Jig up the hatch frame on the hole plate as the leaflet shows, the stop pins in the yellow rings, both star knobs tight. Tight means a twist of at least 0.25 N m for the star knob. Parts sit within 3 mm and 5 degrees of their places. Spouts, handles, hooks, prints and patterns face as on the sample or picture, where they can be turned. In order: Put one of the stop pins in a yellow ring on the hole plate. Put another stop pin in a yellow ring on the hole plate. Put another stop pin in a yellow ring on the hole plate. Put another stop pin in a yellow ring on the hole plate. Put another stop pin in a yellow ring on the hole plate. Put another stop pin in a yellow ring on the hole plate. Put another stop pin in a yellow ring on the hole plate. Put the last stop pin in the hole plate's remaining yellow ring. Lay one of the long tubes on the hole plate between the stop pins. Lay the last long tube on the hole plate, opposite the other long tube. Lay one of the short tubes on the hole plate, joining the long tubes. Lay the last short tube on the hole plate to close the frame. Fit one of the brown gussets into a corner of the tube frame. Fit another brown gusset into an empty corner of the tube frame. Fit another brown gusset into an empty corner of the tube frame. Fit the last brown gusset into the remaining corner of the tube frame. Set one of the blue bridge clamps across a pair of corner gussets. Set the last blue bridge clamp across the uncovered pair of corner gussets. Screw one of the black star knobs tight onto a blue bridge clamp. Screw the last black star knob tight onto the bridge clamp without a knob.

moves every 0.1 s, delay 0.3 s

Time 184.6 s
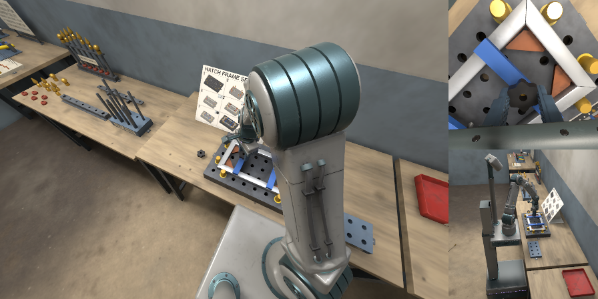C556 R521655346500600500477500597037e518531286 E526556

R501500499500561500500
R501500499500560500500
R501500500500550500500
R501500500500537501515e483509498
R501500500500521501500
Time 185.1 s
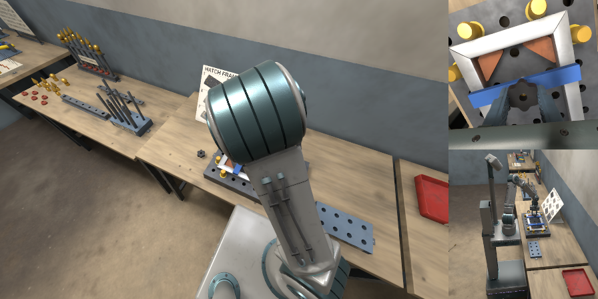C556 R521655346500600501583500556037e507535284 E526556

hold
hold
hold
hold
hold
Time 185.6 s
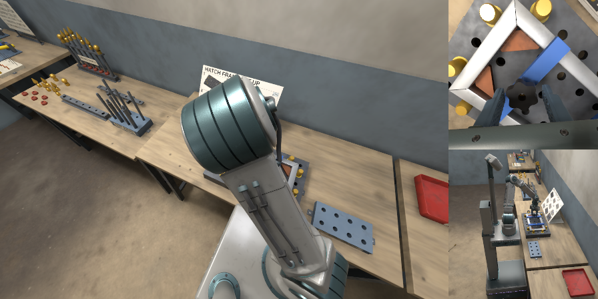C556 R521655346499600500594500533052e502538283 E526556

R500500500500496500500
R500500500500489500500
R500500500500470500500
R500500500500451500500
R500500500500440500500
R500499500501438500500
